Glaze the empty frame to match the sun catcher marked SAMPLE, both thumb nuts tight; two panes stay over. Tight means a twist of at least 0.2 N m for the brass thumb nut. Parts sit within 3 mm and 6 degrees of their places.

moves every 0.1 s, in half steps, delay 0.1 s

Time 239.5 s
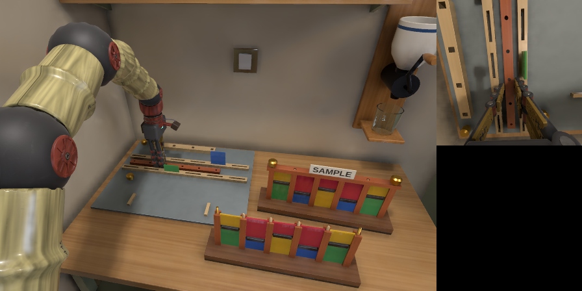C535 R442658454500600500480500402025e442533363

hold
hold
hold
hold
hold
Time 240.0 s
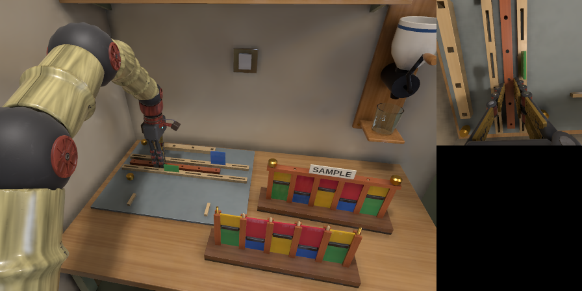C535 R442658453500600500480500402021e442533364

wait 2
R500492497
R500486497
R500478497
R500472497
R500474497
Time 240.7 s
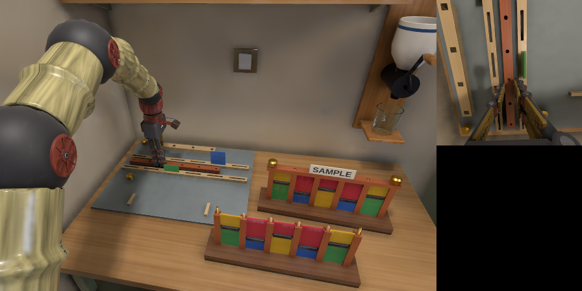C535 R442656454499600500480500402021e442532363

R500478497
hold
hold
hold
hold
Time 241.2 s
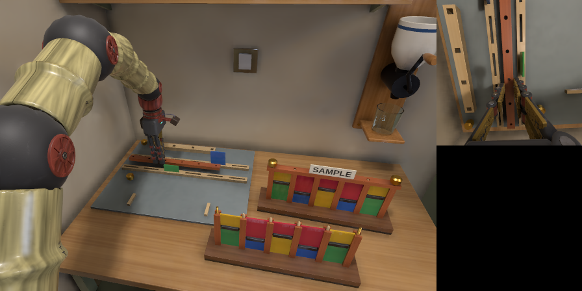C535 R442653454499600500480500402021e442530362

hold
hold
R499494496
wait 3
R499482498
R499462498
R500432497
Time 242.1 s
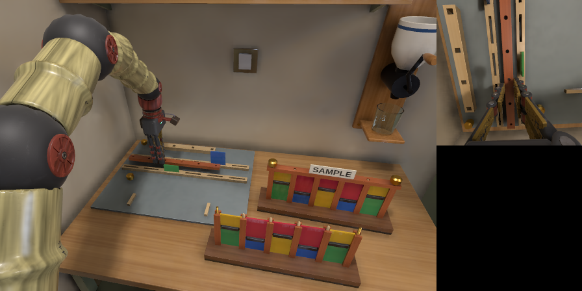C535 R442652453499600500480500402021e442529362

R501408494
R503388493
R509384489
R528394471
R548406450
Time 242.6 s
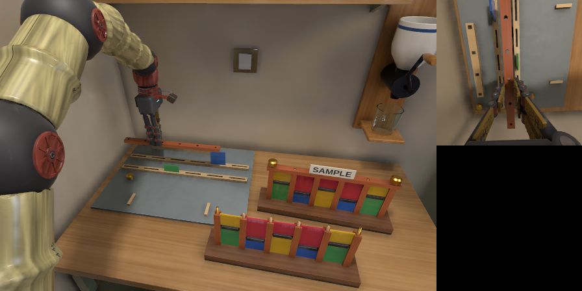C535 R443629452500600501480501402021e442518354

R568430426
R581448409
R588470402
R589482401
R592488401
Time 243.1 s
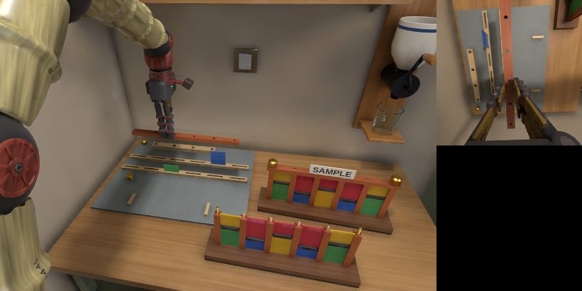C535 R460613433499600501480501402021e450501336

R592488401
R591488400
R591490397
R593488399
R591488400
